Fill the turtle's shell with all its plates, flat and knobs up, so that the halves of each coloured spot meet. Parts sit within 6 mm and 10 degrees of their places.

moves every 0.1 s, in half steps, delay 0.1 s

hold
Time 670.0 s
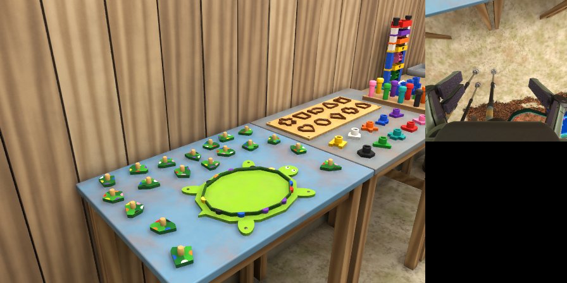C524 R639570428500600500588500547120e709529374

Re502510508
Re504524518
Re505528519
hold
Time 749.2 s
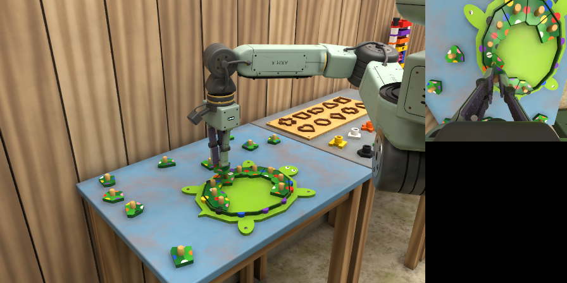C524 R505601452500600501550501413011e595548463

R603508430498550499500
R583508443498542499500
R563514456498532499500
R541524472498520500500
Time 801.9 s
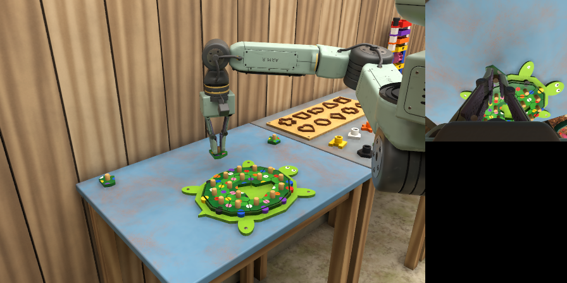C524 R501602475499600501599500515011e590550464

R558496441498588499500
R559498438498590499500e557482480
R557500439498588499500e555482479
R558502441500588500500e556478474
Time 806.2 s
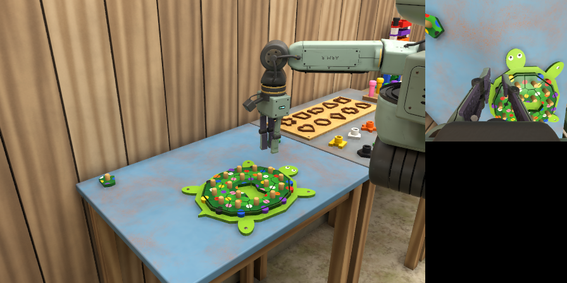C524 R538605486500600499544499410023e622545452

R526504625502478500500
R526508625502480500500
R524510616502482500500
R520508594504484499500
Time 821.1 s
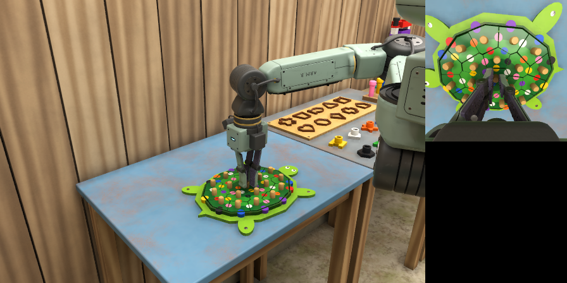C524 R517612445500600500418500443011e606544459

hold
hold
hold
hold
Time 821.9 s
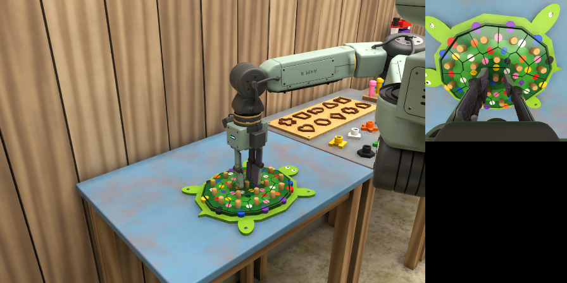C524 R517610445500600500418500443031e607543459

R520432507500508500500
R545422516500514500500
R568420525500522500500
R590424534500530498500
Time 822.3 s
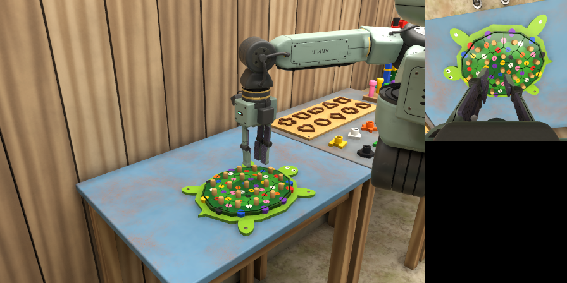C524 R524595448500600500414500449031e612537454

R604432541500536498500
R616440544498538500500e596500428
R620446545500540500500
R610460539500536498500
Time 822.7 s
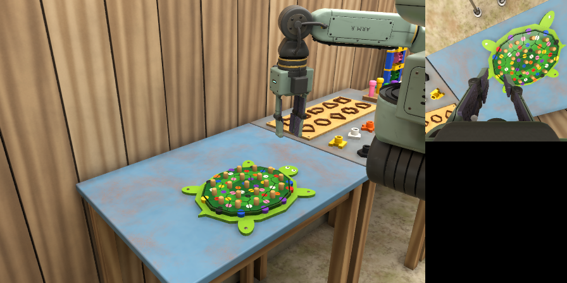C524 R546581456499600500404499472031e632534441

R597468536500534498500
R572480526500524498500
R550486519500516498500
R523494509500508498500
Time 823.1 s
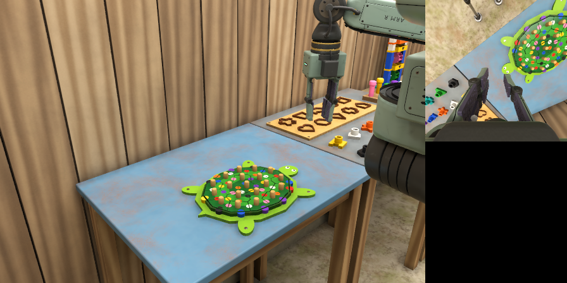C524 R564575462499600500400499493031e644534427

hold
hold
hold
hold
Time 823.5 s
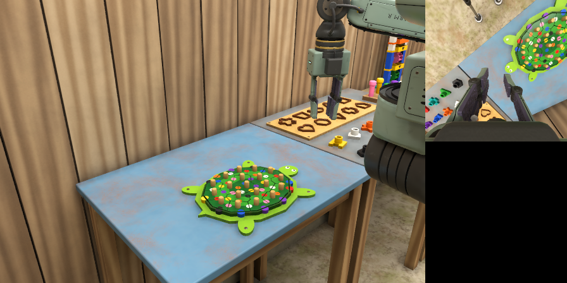C524 R565575463500600500400500495031e645534426

hold
hold
hold
hold
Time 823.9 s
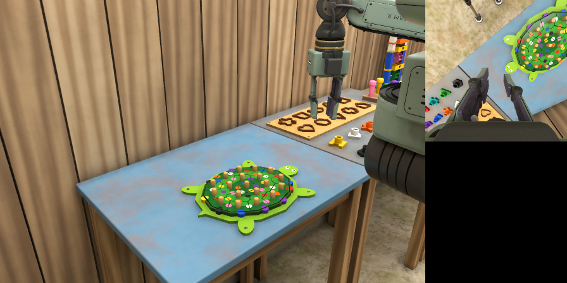C524 R565575463500600500400500495031e645534426

hold
hold
hold
hold
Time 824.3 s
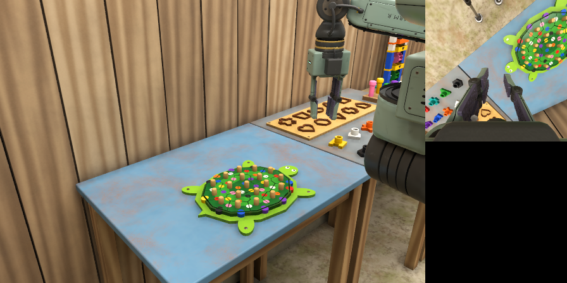C524 R565575463500600500400500495031e645534426

done
